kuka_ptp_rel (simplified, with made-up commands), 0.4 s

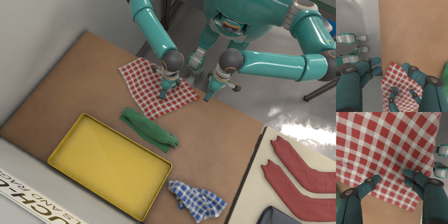R joints 125 51 -82 84 99 -88 -119, 579 -88 825, 1 0 -100, -100 2 -1, 51, tips 0 -34 145, 12 32 146, -12 35 146. L joints 139 55 -89 95 -70 86 66, 525 74 893, 1 -1 -100, 100 -3 1, 46, tips 0 31 145, 12 -33 146, -12 -31 146. Torso joints 313. Base. Camera 938 52 1669, -31 -10 -95, -49 87 7

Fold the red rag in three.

R: PTP_REL {A1 0.79, A2 6.91, A3 1.60, A4 5.83, A5 1.15, A6 -1.75, A7 7.11}
R: GRIP(50.5)
L: PTP_REL {A1 -1.22, A2 -9.50, A3 0.90, A4 -13.77, A5 -1.01, A6 1.92, A7 -12.48}
L: GRIP(50.2)
L: SET_thumb({thumb_x 0.0, thumb_y 0.9, thumb_z -0.4})
L: SET_index({index_x 0.0, index_y 0.0, index_z 0.1})
L: SET_middle({middle_x 0.0, middle_y -1.0, middle_z -0.5})
